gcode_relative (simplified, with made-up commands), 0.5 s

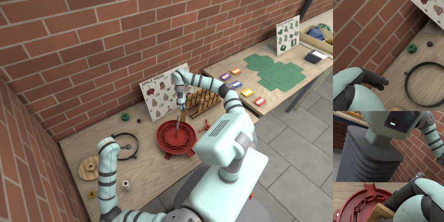R 453 -310 231, -26 -14 -95, -51 86 1, 7, tips 13 28 104, 18 47 106, 3 48 105. L 528 168 270, -3 -4 -100, -94 34 1, 81, tips 13 10 103, 18 -89 104, 3 -90 105. Base. Camera 63 346 1092, 41 -50 -76, -75 -66 3

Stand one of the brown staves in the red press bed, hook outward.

T1 G91 G1 X43.0 Y53.4 Z-7.9 A-0.2 B-0.1 C28.2 S0.0
T2 G91 G1 X0.3 Y1.0 Z-0.3
